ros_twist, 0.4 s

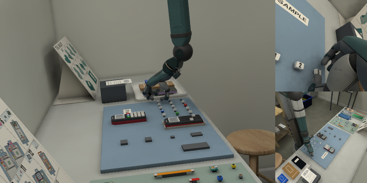R 496 -205 820, 0 -15 -99, 96 -27 4, 14, tips 18 26 107, 17 67 107, 6 43 74. Camera 462 1191 1249, 8 -96 -26, -99 -5 -9

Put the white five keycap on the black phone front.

twist: {linear: {x: 0.000, y: -0.002, z: -0.009}, angular: {x: 0.00, y: 0.00, z: 0.00}}
gripper: {position: 0.013}
thumb: {thumb_x: 0.000, thumb_y: 0.006, thumb_z: -0.001}
index: {index_x: -0.001, index_y: -0.007, index_z: 0.000}
middle: {middle_x: 0.000, middle_y: 0.000, middle_z: 0.000}
